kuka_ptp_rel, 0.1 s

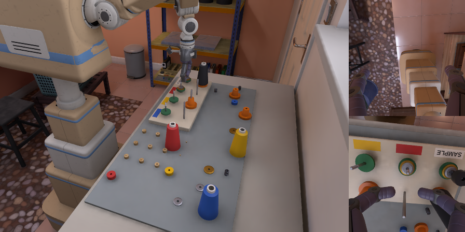R joints 1 120 -30 131 -49 5 121, 202 -495 961, 1 0 -100, 100 7 1, 34, tips 0 -26 130, 0 25 131. L joints 119 3 -121 74 -70 35 -111, 454 134 1057, 0 0 -100, 0 -100 0, 126, tips 0 75 146, 0 -74 147. Torso joints 549. Base. Camera -722 -784 1480, 75 28 -60, 35 -94 0

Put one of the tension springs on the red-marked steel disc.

R: PTP_REL {A1 0.74, A2 1.33, A3 -1.06, A4 -4.50, A5 0.00, A6 3.89, A7 -7.40}
R: GRIP(35.1)
L: PTP_REL {A1 -0.02, A2 -0.05, A3 -0.04, A4 -0.10, A5 0.01, A6 0.05, A7 -0.05}
